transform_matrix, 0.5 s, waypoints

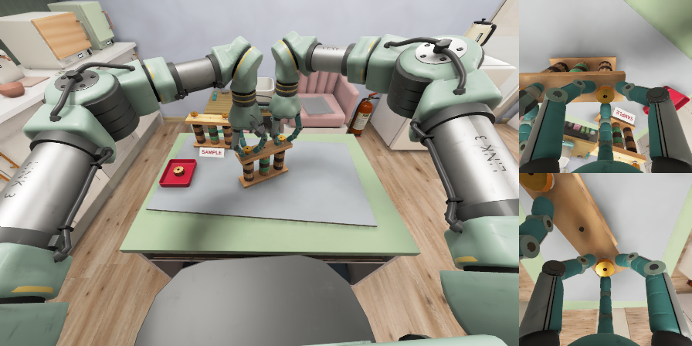R 613 -106 163, 1 0 -100, 80 -60 1, 35, tips 0 -25 147, 22 12 146, -23 13 147. L 562 8 164, 0 0 -100, -80 60 0, 35, tips 0 26 146, 22 -12 147, -22 -12 146. Base. Camera 108 -5 533, 69 -4 -73, -6 -100 0
right matrix: 0.600 0.800 0.006 0.613 0.800 -0.600 0.000 -0.106 0.003 0.005 -1.000 0.163; gripper: 0.035; thumb: 0.000 -0.025 0.147; index: 0.022 0.012 0.146; middle: -0.023 0.013 0.147
left matrix: -0.601 -0.799 -0.003 0.562 -0.799 0.601 0.002 0.008 0.000 0.004 -1.000 0.164; gripper: 0.035; thumb: 0.000 0.026 0.146; index: 0.022 -0.012 0.147; middle: -0.022 -0.012 0.146
base: 0.000 0.000 0.000

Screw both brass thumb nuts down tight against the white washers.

right matrix: 0.690 0.724 0.004 0.613 0.724 -0.690 -0.001 -0.106 0.003 0.003 -1.000 0.163; gripper: 0.008; thumb: 0.000 -0.019 0.146; index: 0.018 0.010 0.146; middle: -0.017 0.010 0.146
left matrix: -0.692 -0.722 -0.003 0.561 -0.722 0.692 0.003 0.007 0.000 0.004 -1.000 0.164; gripper: 0.008; thumb: 0.000 0.021 0.146; index: 0.016 -0.010 0.146; middle: -0.018 -0.010 0.147
